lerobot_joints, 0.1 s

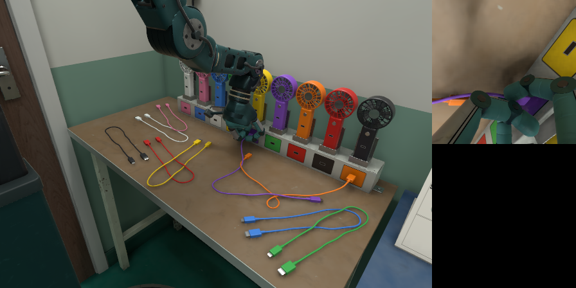R joints -2 22 52 1 -95 3, 494 9 17, 33 -1 -94, 94 -2 33, 15, tips 0 29 104, 8 5 131, -8 5 131. Torso joints 831. Base. Camera -112 -419 439, 64 58 -50, 68 -73 1
{"j1.pos": -1.6, "j2.pos": 22.2, "j3.pos": 52.3, "j4.pos": 0.8, "j5.pos": -94.9, "j6.pos": 3.1, "grip.pos": 10, "thumb_x.pos": 0.0, "thumb_y.pos": 29.2, "thumb_z.pos": 103.8, "index_x.pos": 7.9, "index_y.pos": 4.6, "index_z.pos": 130.6, "middle_x.pos": -8.3, "middle_y.pos": 4.8, "middle_z.pos": 130.9, "t1.pos": 830.8, "forward.pos": 0.0, "left.pos": 0.0, "turn_left.pos": 0.0}

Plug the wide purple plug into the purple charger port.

{"j1.pos": -1.6, "j2.pos": 21.9, "j3.pos": 52.7, "j4.pos": 0.8, "j5.pos": -95.1, "j6.pos": 3.1, "grip.pos": 11, "thumb_x.pos": 0.0, "thumb_y.pos": 29.2, "thumb_z.pos": 106.8, "index_x.pos": 19.9, "index_y.pos": 11.6, "index_z.pos": 136.6, "middle_x.pos": -20.3, "middle_y.pos": 11.8, "middle_z.pos": 136.8, "t1.pos": 830.8, "forward.pos": -0.2, "left.pos": 0.0, "turn_left.pos": 0.0}
